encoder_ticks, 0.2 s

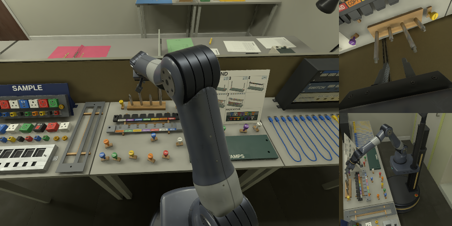R joints -26 43 66 -23 41 41, 669 227 212, 57 -2 -82, 4 100 1, 38. Torso joints 416. Head -3 50. Camera 18 150 717, 64 -3 -77, -5 -100 0
1758,2539,2803,1785,2517,2518,38,416,2015,2616

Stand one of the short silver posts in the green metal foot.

1762,2566,2788,1783,2505,2519,38,416,2013,2616
